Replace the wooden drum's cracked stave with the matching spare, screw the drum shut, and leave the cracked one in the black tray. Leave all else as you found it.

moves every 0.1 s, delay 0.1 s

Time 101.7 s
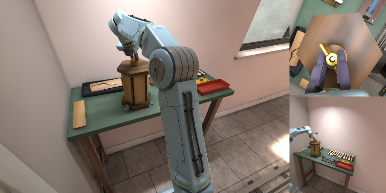C538 R491569416525587543586501449019e518537323 E479538

R499501499500506500500
R499501499499506500500
R499501499499506500500
R499501499500506500500
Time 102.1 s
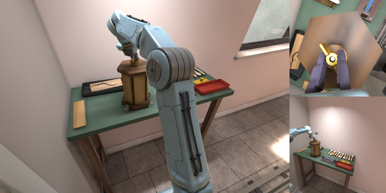C538 R491569416528587541583500444019e516538324 E479538

R499501499500506500500
R500500500500500500500
hold
hold
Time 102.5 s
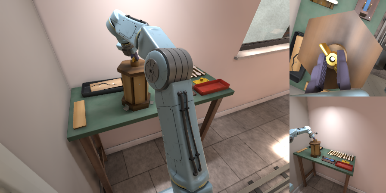C538 R492569416529587541581501441019e515538324 E479538

hold
hold
R500500500500499500517
hold
hold
